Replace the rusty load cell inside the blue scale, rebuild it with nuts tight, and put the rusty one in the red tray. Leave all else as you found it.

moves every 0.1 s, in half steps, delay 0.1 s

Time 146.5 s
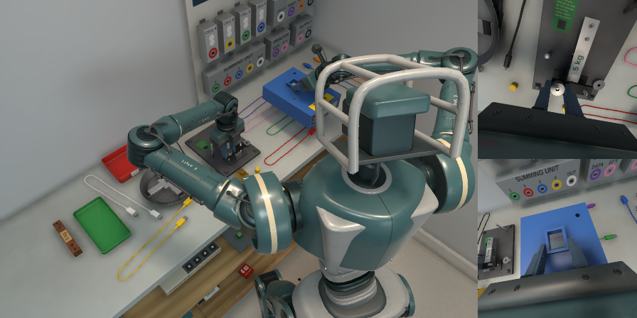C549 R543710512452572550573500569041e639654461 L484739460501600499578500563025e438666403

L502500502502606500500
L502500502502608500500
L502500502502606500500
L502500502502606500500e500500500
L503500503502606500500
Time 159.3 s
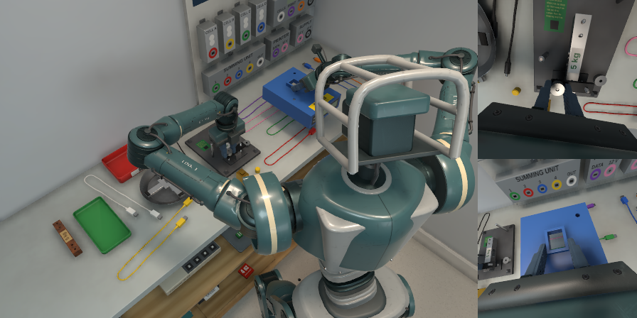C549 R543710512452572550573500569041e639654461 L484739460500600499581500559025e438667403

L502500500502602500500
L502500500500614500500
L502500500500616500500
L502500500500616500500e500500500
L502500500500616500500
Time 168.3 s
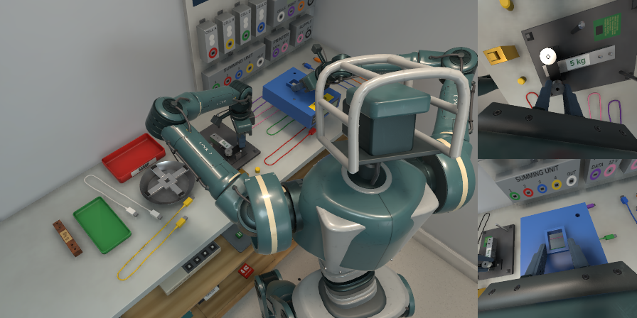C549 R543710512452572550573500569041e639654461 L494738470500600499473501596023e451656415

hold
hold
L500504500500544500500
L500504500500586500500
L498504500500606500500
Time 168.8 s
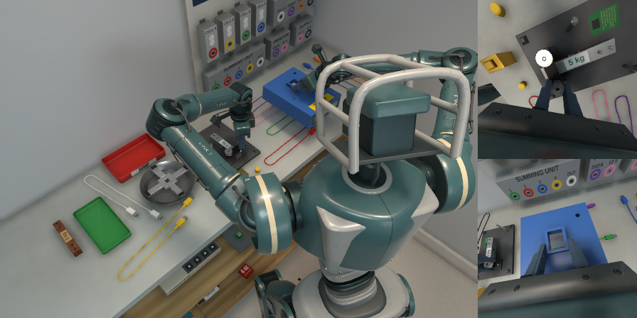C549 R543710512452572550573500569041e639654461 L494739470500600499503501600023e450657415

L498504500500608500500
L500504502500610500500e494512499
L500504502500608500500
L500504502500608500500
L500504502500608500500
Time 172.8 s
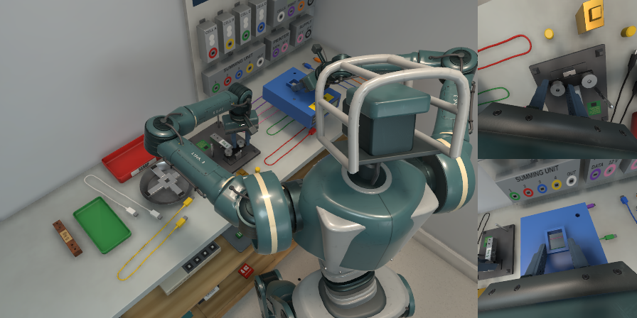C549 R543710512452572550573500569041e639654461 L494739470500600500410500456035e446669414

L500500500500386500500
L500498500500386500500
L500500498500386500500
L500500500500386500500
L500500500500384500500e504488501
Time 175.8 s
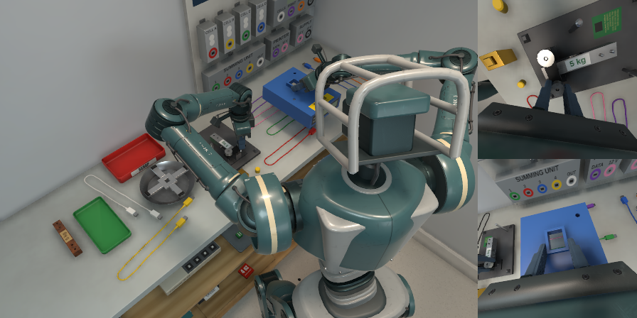C549 R543710512452572550573500569041e639654461 L494739470500600499479501598023e451656415

L500500500500546500500
L500500500500588500500
L500500500500610500500
L500500500500614500500
L500500500500616500500
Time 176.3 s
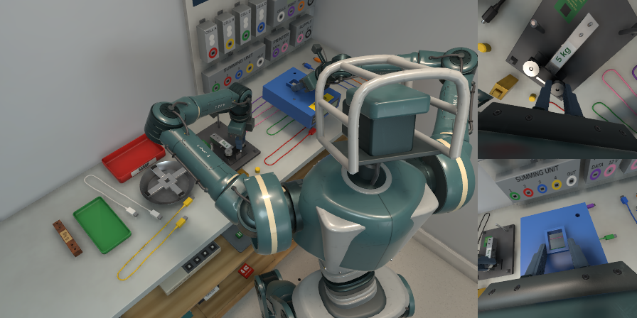C549 R543710512452572550573500569041e639654461 L494739470500600499541501591023e450659415

L500500500500616500500e498508502
L500500500500614500500
L500500502500614500500
L502500502502614500500
L502500502502614500500
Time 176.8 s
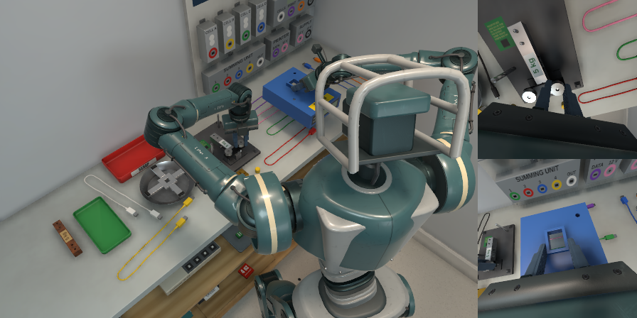C549 R543710512452572550573500569041e639654461 L494739470500600499600500500023e448663415

L502500502502614500500e498506500
L502500502502614500500
L502500500502616500500
L502500500502616500500
L502500500500614500500
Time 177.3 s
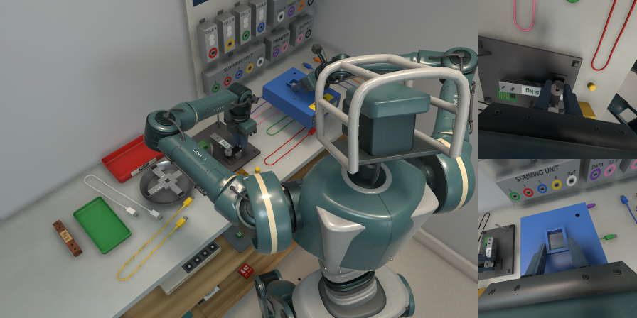C549 R543710512452572550573500569041e639654461 L494739470500600499559499420023e447665415

L502500500500616500500e502504502
L502502500500614500500
L502502500500616500500
L502502500500614500500
L502502500500614498500
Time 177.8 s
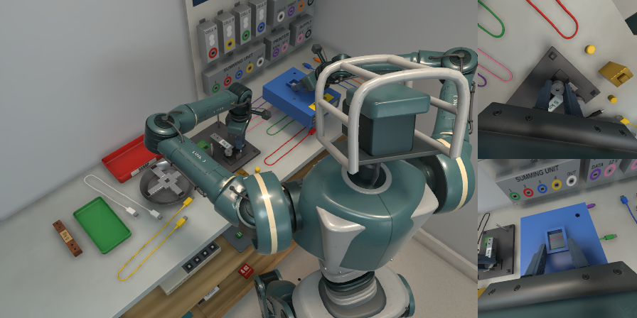C549 R543710512452572550573500569041e639654461 L494739470500600499460499408023e447667415

L502502500500614498500e497504497
L502502498500614500500
L502502498500616500500
L502502498500616498500
L502502498500614500500e500502500
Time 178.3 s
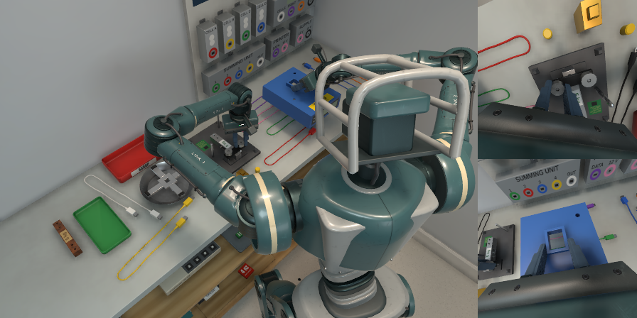C549 R543710512452572550573500569041e639654461 L494739470500600499401500488023e446669414

L500502498500608500500
L500502498500568498500
L500502498500526500500
hold
hold
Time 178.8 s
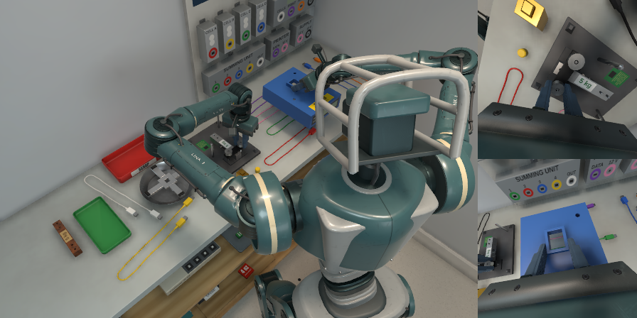C549 R543710512452572550573500569041e639654461 L494739470500600499412500548023e446670414

L500502498500500500512
hold
L500500500
hold
L500498502500492500500
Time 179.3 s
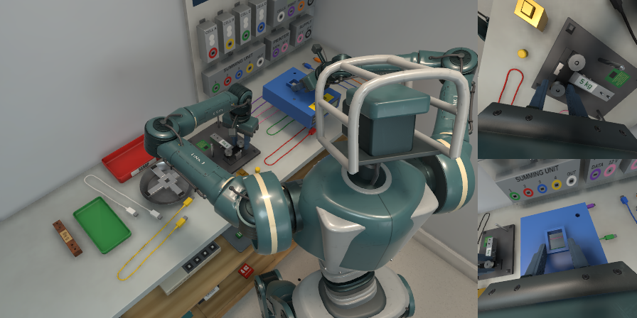C549 R543710512452572550573500569041e639654461 L494739470500600499413500548035e446670414

L500498502500452500500
L500500500500410500500
L500500498500390500500
L500500500500388500500e502490500
L500500500500384500500
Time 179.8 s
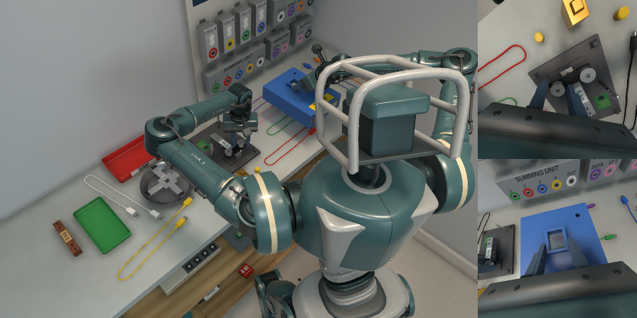C549 R543710512452572550573500569041e639654461 L494739470500600499403500477035e446669414

L500500500500384500500
L500500498500386500500
L500498500500386498500e500490498
L500500500500384498500
L500500500500384500500
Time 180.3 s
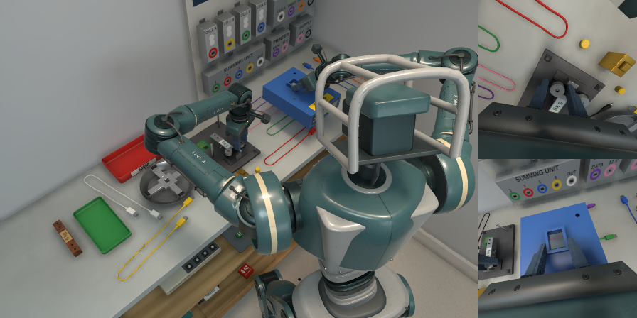C549 R543710512452572550573500569041e639654461 L494739470500600499471500404035e446667414

L500500500500384500500e504488501
L500498500500386500500
L500498500500386500500
L500500500500384500500
L500500500500386500500e504488501
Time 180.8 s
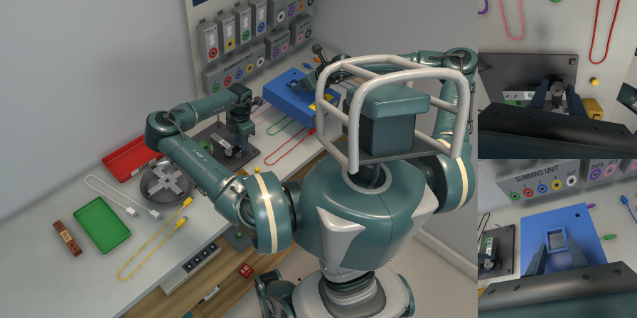C549 R543710512452572550573500569041e639654461 L494739470500600499568500427035e447665415

L500500500500386500500
L500500500500386500500
L500500498500386500500
L500500498500386500500e506486501
L500500500500386500500
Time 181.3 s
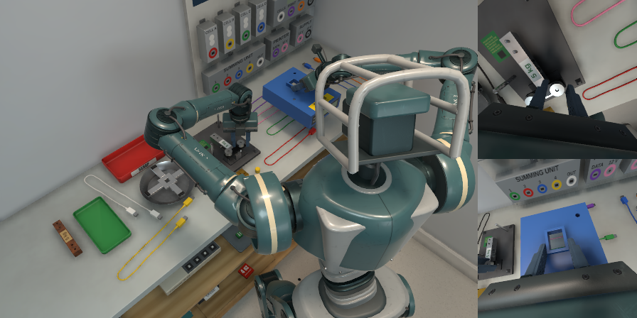C549 R543710512452572550573500569041e639654461 L494739470500600499598500522035e448662415

L500498502500386500500
L500500500500386500500
L500500500500386500500e508484502
L500500498500394498500
L500500500500432498500
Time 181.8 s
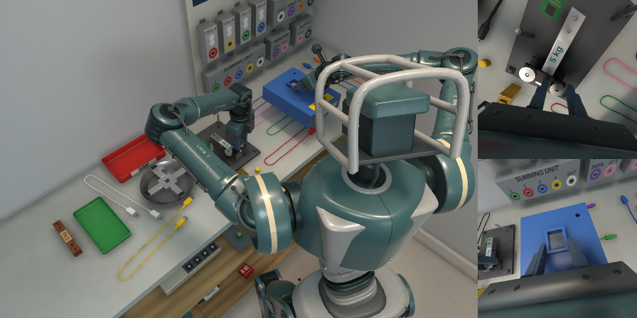C549 R543710512452572550573500569041e639654461 L494739470500600499532500595035e450659415

L500500500500474500500
hold
L500498500500500500500
L500500500500500500465
hold
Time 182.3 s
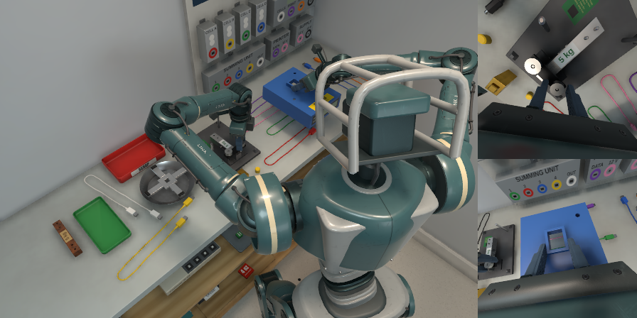C549 R543710512452572550573500569041e639654461 L494739470500600499521501598032e450658415

hold
hold
L500500500500508500500
L500500500500542500500
L500500500500582500500
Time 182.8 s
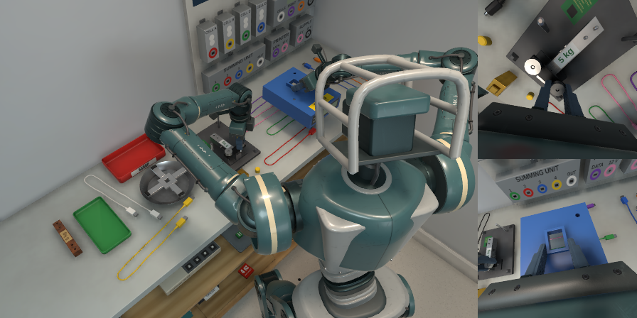C549 R543710512452572550573500569041e639654461 L494739470500600499526501597025e450659415

L500500500500602500500
L500500500500604500500e496508499
L502500500500606500500
L502500500500606500500
L502500500500606500500
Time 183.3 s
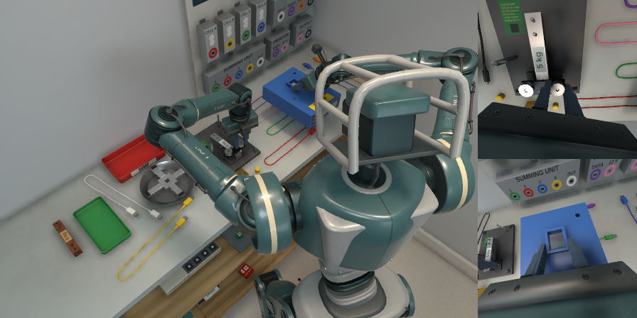C549 R543710512452572550573500569041e639654461 L494739470500600499593500538025e449661415

L502500500500606500500
L502500500500606500500e498504500
L502500500500606500500
L502500500502606500500
L502500500502604500500
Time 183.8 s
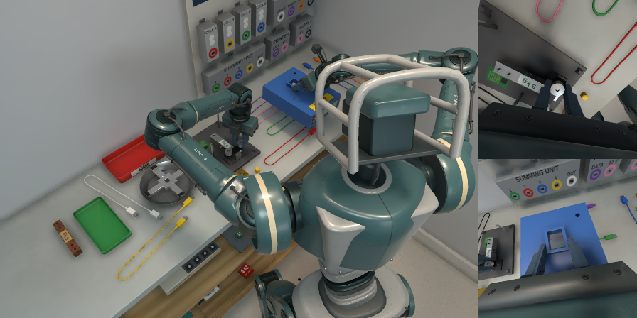C549 R543710512452572550573500569041e639654461 L494739470500600499584500446025e448664415

L502500500500606500500
L502500500500608500500e497504497
L502500500500606500500
L502500500500606500500
L502500500500606500500
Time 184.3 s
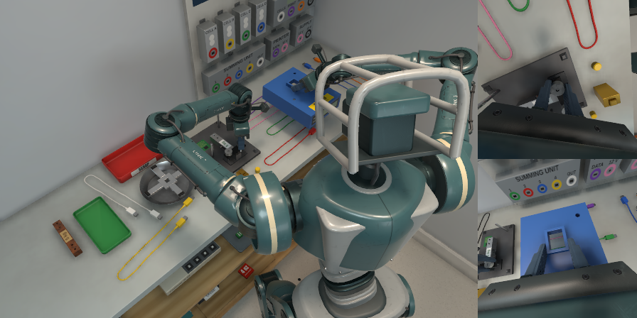C549 R543710512452572550573500569041e639654461 L494739470500600499503499400025e447666415

L502498500500606500500
L502498500500606500500e500500500
L502498500500606500500
L502498500500608500500
L502498500500608500500
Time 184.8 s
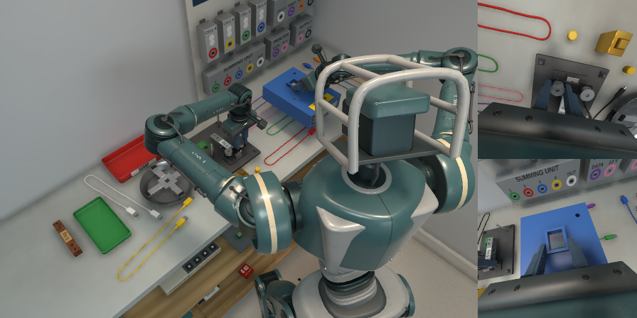C549 R543710512452572550573500569041e639654461 L494739470500600499420500440025e446668414

L502498500500606500500
L502498500500604500500e500500500
L502498500500606500500
L500498500500598500500
L500498500500564500500
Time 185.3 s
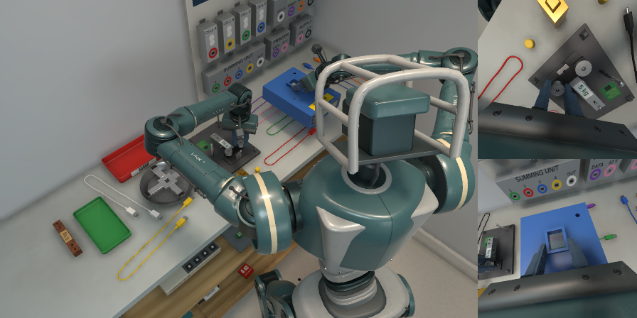C549 R543710512452572550573500569041e639654461 L494739470500600499405500531025e446669414

hold
hold
L500498500500500500500
L500498500500500500510
hold
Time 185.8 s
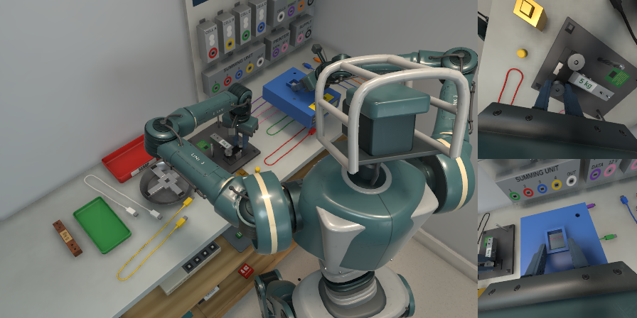C549 R543710512452572550573500569041e639654461 L494739470500600499413500549025e446670414

hold
hold
L500500498500492500500
L500500498500456500500
L500500500500414500500
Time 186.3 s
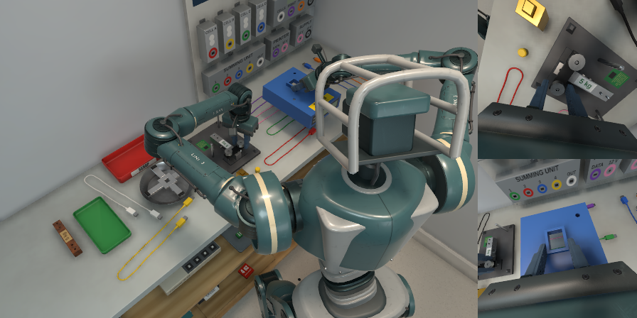C549 R543710512452572550573500569041e639654461 L494739470500600499410500544035e446670414

L500500500500392500500e502492500
L500500500500390500500
L500500500500390500500
L500500500500388498500e502492500
L500500500500390498500
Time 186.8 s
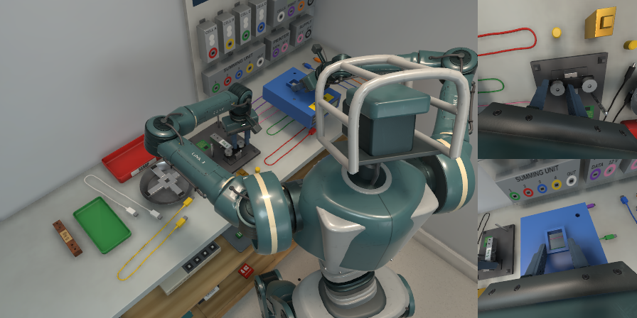C549 R543710512452572550573500569041e639654461 L494739470500600499412500452035e446669414

L500500498500388500500
L500500498500388500500
L500500500500388500500e504488501
L500500500500388500500
L502500500500388500500
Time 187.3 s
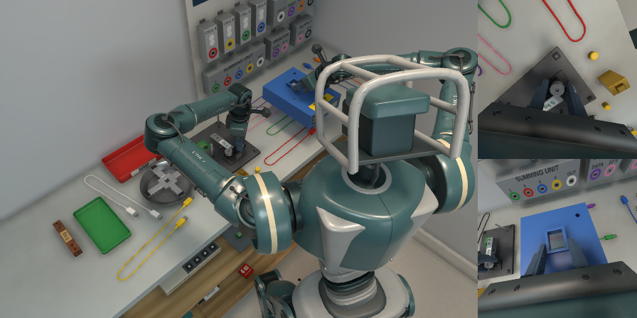C549 R543710512452572550573500569041e639654461 L494739470500600500495500400035e446667414

L500500500500390500500
L498500500500390500500e502490500
L500498500500390498500
L502498500500388498500
L500500500500390500500e506486501
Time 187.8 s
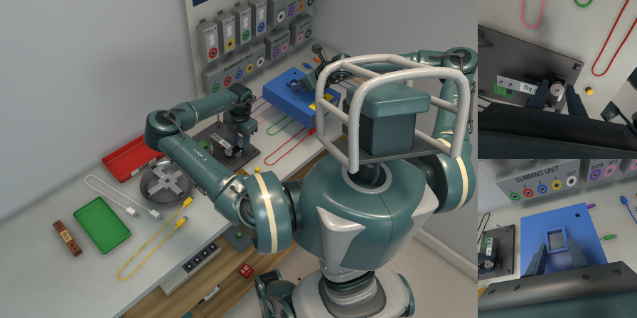C549 R543710512452572550573500569041e639654461 L494739470500600500582499443035e447665415

L500500500500390500500
L500500500500390500500
L500500498500390500500
L500500500500388500500
L500500500500390500500e506486501
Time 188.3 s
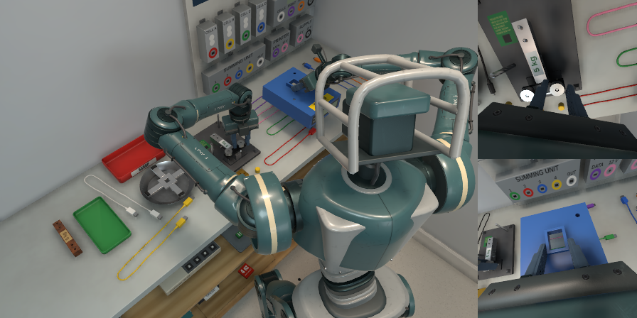C549 R543710512452572550573500569041e639654461 L494739470500600500588500548035e448662415

L500500500498388500500
L500498500500396500500
L500500500500434500500
L500500498500474500500
hold
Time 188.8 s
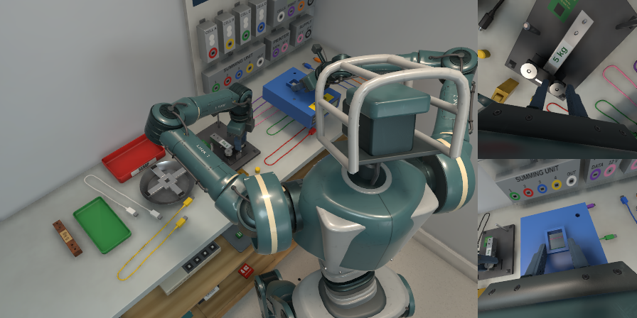C549 R543710512452572550573500569041e639654461 L494739470500600499537501593035e449660415

hold
L500500500500500500465
hold
hold
hold
L500500500500508500500
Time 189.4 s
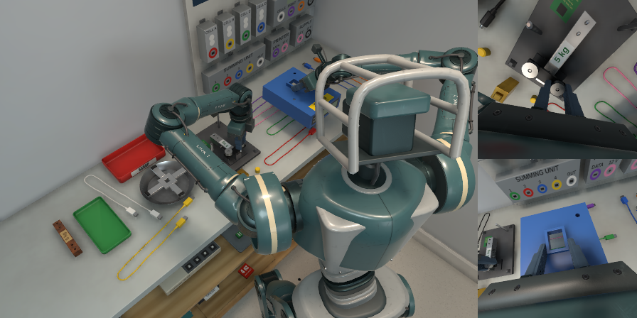C549 R543710512452572550573500569041e639654461 L494739470500600499536501593025e449660415

L500500500500544500500
L500500500500584500500e498506500
L500500500500604500500
L500500500500608500500
L500500500500608500500
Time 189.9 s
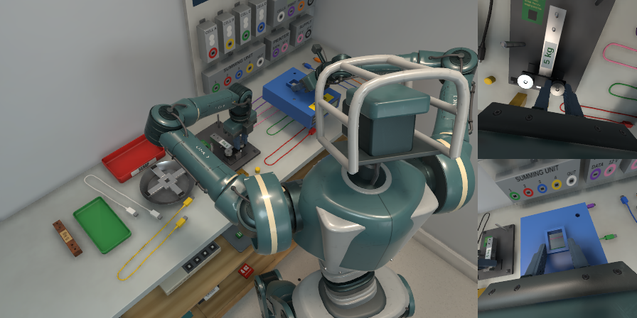C549 R543710512452572550573500569041e639654461 L494739470500600499576501565025e449661415

L502500500500608500500
L502500500500610500500e500506502
L502500500500608500500
L502500500500608500500
L502500500500608500500
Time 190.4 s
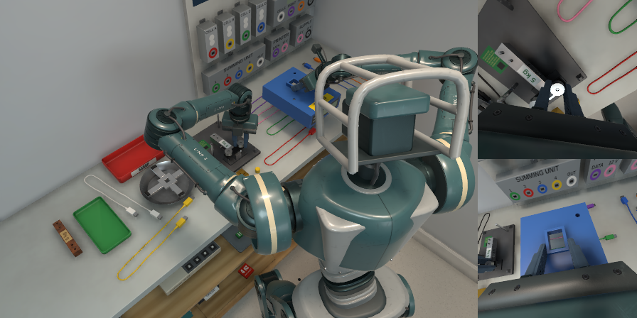C549 R543710512452572550573500569041e639654461 L494739470500600499593500462025e447664415

L502500500500608500500
L502500500500608500500e502504502
L502500500500608500500
L502500500500608500500
L502500500500608500500
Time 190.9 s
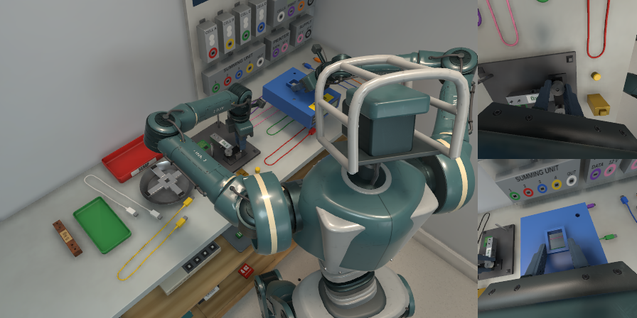C549 R543710512452572550573500569041e639654461 L494739470500600499530499405025e447666414

L502500500500610500500
L502500500500610500500e502502502
L502500500500608500500
L502500500500608500500
L500500500500610500500
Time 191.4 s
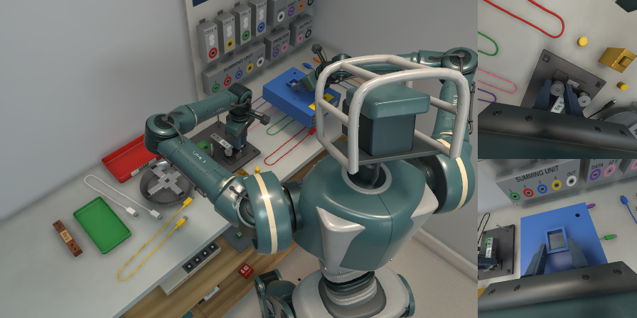C549 R543710512452572550573500569041e639654461 L494739470500600499431499428025e446668415

L500500500500610500500
L500500500500602500500e500500500
L502500500500568500500
hold
L500500500500510500500
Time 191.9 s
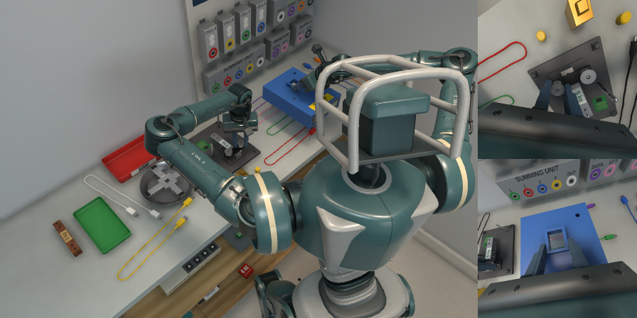C549 R543710512452572550573500569041e639654461 L494739470500600499400500496024e446669415

hold
hold
L500500498500504500511
hold
hold
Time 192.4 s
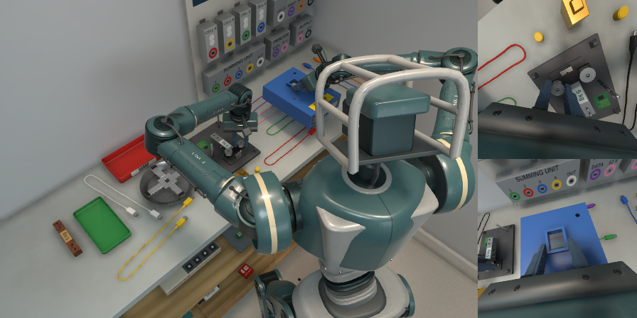C549 R543710512452572550573500569041e639654461 L494739470500600499400500498024e446669414

L500500500
L500496500500498500500
L500478500500494500500
L500458500502484500500
L497458497502446500500
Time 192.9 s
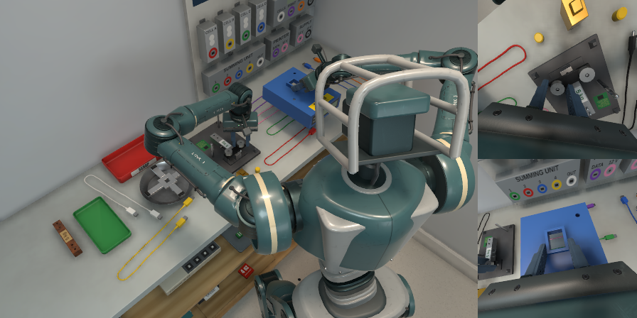C549 R543710512452572550573500569041e639654461 L494738470500600499400500497035e446668414

L492470492500408500500
L486482489500390498500e489486483
L485488486500386498500e490482481
L483492484500386500500
L483494482500384500500
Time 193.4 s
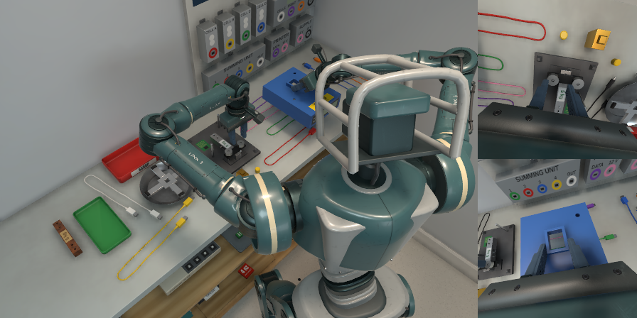C549 R543710512452572550573500569041e639654461 L491730468500600500438500422035e444663410

L482496482500386500500
L481498484500386500500e490488481
L481502484500386500500e490488481
L483502484500386500500e490492481
L483506482500386500500e488498481
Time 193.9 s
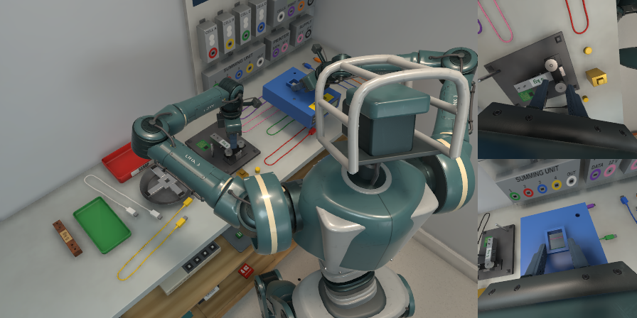C549 R543710512452572550573500569041e639654461 L486730463499600499536500407035e441661405

L485510484500388500500e491494484
L488522489500402500500
L493532494500422498500
L498538498500454500500
L500536500500482500500
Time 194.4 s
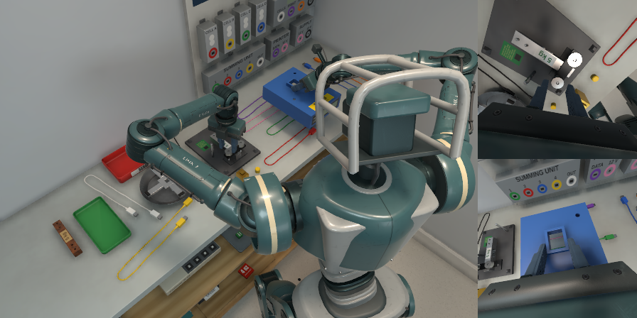C549 R543710512452572550573500569041e639654461 L483734460500600499593500462035e439661402

L500524500
hold
L500502498
hold
hold
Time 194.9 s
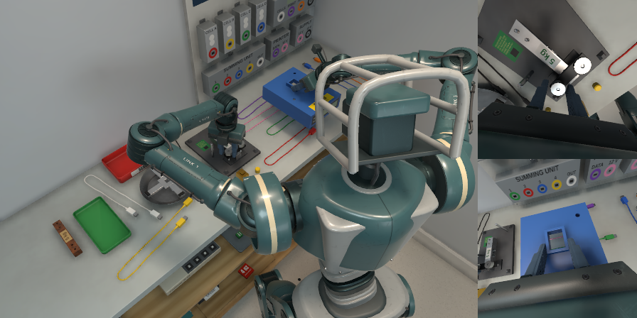C549 R543710512452572550573500569041e639654461 L483739460500600499595500470035e439664403

hold
L500498500500500500465
hold
hold
hold
hold
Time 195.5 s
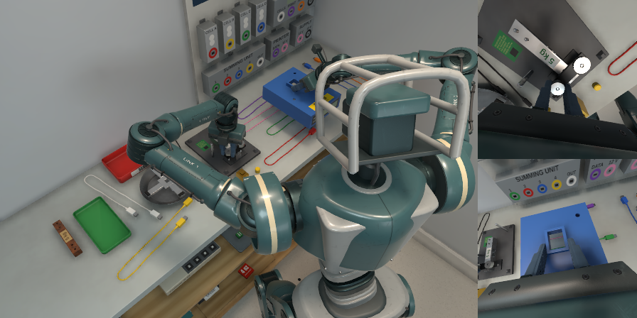C549 R543710512452572550573500569041e639654461 L484739460500600499595500470023e439664403

hold
L500500500500522500500
L500500500500562500500
L500500500500590500500e502502502
L500500500500600500500
L502500500500602500500
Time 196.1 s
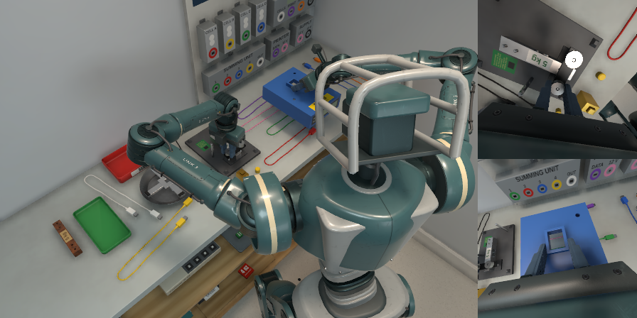C549 R543710512452572550573500569041e639654461 L483739460500600499578499437023e439664403

L502500500500606500500
L502500498500606500500
L502500498500604500500e500500500
L502500498498604500500
L502500498498606500500
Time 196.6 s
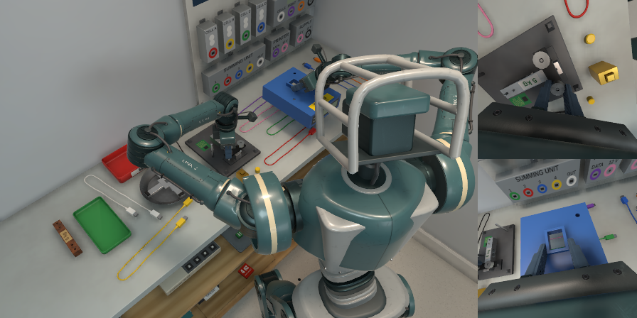C549 R543710513452572550573500569041e639654461 L484739460500600499490499400025e439666403

L500500498500584500500
L500500498500542500500
hold
hold
L500500498500504500512
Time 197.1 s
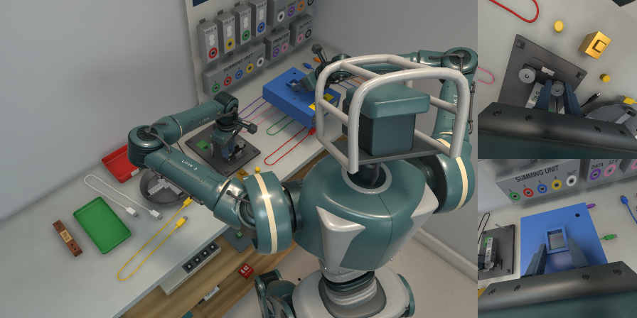C549 R543710512452572550573500569041e639654461 L484739460500600499447499415023e438667403

hold
hold
hold
R497498497 L500496500
R476492489 L500476500500498500500
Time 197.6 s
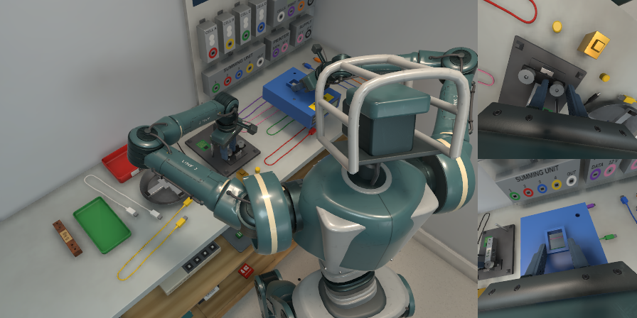C549 R543710512452572550573500569041e639654461 L484739460500600499446499416035e438667403

R448486476 L497454497500488500500
R423480467 L481448484500454500500e488478471
R409480459 L462456467500416500500e480478453
R401476456 L450470458500398500500e472488439
R400478453 L445478453500392500500e470496430
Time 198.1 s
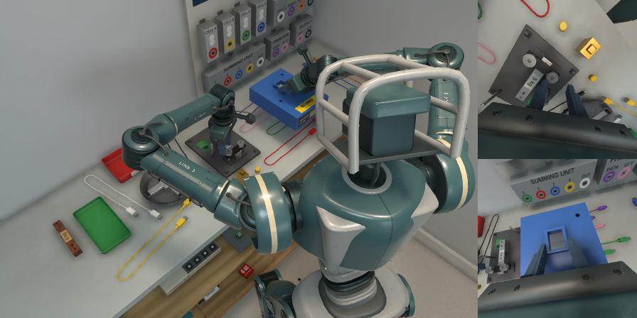C549 R526706505452572550573500569041e622650463 L479729456500600499484499401035e435662394

R401478456 L443484451500392500500
R403480456e410488491 L445486453500394500500
R401482456e407490486 L445490451500394500500
R401484456e408494480 L443492451500394500500
R401486456e407500476 L443492451500394500500
